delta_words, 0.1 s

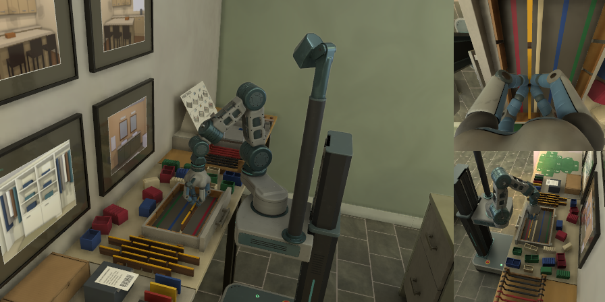R -69 875 1392, 0 100 1, -50 -1 87, 7, tips 0 -12 156, 13 0 156, 0 13 156, -13 0 156. Base. Camera 1749, 3 41 91, 100 -7 0

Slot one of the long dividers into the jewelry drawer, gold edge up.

R right 1 down 1 tipaway 0 close 7t501522486i465500473m502465473r534500474 B500500500
